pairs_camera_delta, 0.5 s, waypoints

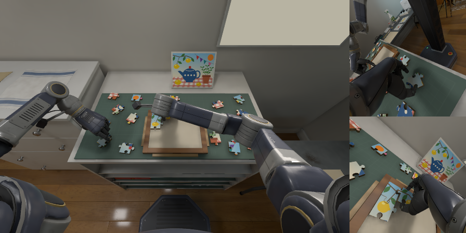R -50 -13 696, 0 57 82, 3 -82 57, 27, tips 16 18 124, 15 75 125, 6 44 69, -10 41 61, -22 40 55. L -324 89 622, 3 59 80, -90 -34 28, 32, tips 15 -15 124, 15 -79 125, 6 -44 74, -10 -40 66, -21 -39 60. Base. Head 0 54. Camera 606, 0 -59 -81

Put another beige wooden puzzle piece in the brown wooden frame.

R: position x=+0 y=+1 z=+1 rotation rx=-0.1 ry=-0.5 rz=-0.9 grip=-15 thumb thumb_x=+0 thumb_y=+4 thumb_z=+0 index index_x=+0 index_y=-4 index_z=-1 middle middle_x=+0 middle_y=+0 middle_z=+1 ring ring_x=+0 ring_y=+0 ring_z=+0 little little_x=+0 little_y=+0 little_z=+0 | L: position x=+0 y=+9 z=+12 grip=+1 thumb thumb_x=+0 thumb_y=+0 thumb_z=+0 index index_x=+0 index_y=+0 index_z=+0 middle middle_x=+0 middle_y=+0 middle_z=+0 ring ring_x=+0 ring_y=+0 ring_z=+0 little little_x=+0 little_y=+0 little_z=+0 | base forward=+0 left=+0 turn_left=+0.0
